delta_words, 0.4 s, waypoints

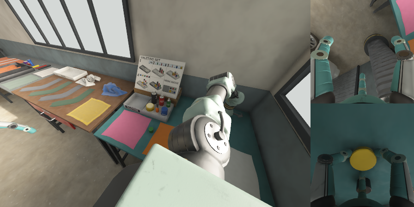R 507 650 514, 0 100 0, -89 0 -45, 62, tips 0 -36 146, 34 20 146, -36 21 146. L -480 317 137, 0 100 0, 50 0 87, 142, tips 0 82 147, 71 -41 147, -71 -41 147. Base. Head -60 42. Camera 664, 0 67 74, 100 0 0

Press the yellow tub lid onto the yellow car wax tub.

R left 21 up 61 away 2 tipaway 0 close 15t500514496i481489494m520489494 L right 0 tipaway 0 B500500500
